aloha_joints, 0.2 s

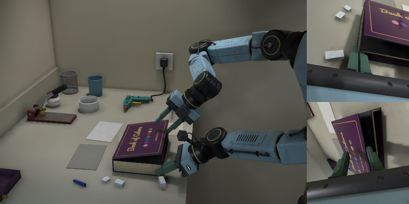R joints 9 74 -29 139 -155 95 8, 357 -416 98, 47 -46 -75, -53 54 -66, 40. L joints 68 -22 -111 58 -162 37 -99, 459 -300 20, 58 -59 -56, -71 -71 0, 2. Torso joints 378. Camera 996 381 638, -55 -73 -41, -81 59 1
[1.195, -0.380, -1.945, 1.005, -2.825, 0.653, -1.734, 0.02, 0.164, 1.298, -0.510, 2.417, -2.714, 1.653, 0.134, 0.37, 0.378]

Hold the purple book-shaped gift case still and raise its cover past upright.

[1.196, -0.376, -1.945, 1.009, -2.824, 0.648, -1.735, 0.00, 0.245, 1.341, -0.434, 2.395, -2.553, 1.674, 0.067, 0.36, 0.378]
